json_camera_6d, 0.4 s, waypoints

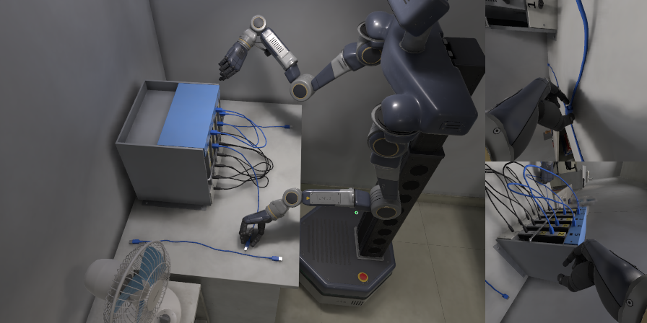R -82 -346 1487, -71 45 55, -6 74 -68, 9, tips 16 30 124, 16 64 125, 6 43 75, -10 41 66, -21 39 60. L 20 292 1346, -26 96 10, 94 27 -23, 11, tips 14 -29 124, 15 -66 126, 6 -43 74, -10 -41 66, -21 -39 59. Base. Camera 1234, -2 -64 -77
{"right": {"position": [-0.082, -0.346, 1.487], "rotation": [0.707, 0.509, 0.491, -0.060, 0.735, -0.675], "gripper": 0.009, "thumb": [0.016, 0.030, 0.124], "index": [0.016, 0.064, 0.125], "middle": [0.006, 0.043, 0.075], "ring": [-0.010, 0.041, 0.066], "little": [-0.021, 0.039, 0.060]}, "left": {"position": [0.020, 0.292, 1.346], "rotation": [0.244, -0.034, 0.969, 0.935, 0.273, -0.226], "gripper": 0.011, "thumb": [0.014, -0.029, 0.124], "index": [0.015, -0.066, 0.126], "middle": [0.006, -0.043, 0.074], "ring": [-0.010, -0.041, 0.066], "little": [-0.021, -0.039, 0.059]}, "base": [0.000, 0.000, 0.000]}

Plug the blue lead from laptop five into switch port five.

{"right": {"position": [-0.082, -0.346, 1.487], "rotation": [0.712, 0.508, 0.485, -0.059, 0.731, -0.680], "gripper": 0.010, "thumb": [0.017, 0.030, 0.124], "index": [0.015, 0.064, 0.125], "middle": [0.006, 0.043, 0.074], "ring": [-0.010, 0.041, 0.066], "little": [-0.021, 0.039, 0.059]}, "left": {"position": [0.021, 0.293, 1.347], "rotation": [0.246, -0.037, 0.968, 0.935, 0.270, -0.228], "gripper": 0.002, "thumb": [0.015, -0.035, 0.124], "index": [0.016, -0.057, 0.125], "middle": [0.006, -0.043, 0.073], "ring": [-0.010, -0.041, 0.066], "little": [-0.022, -0.040, 0.059]}, "base": [0.001, 0.000, 0.000]}
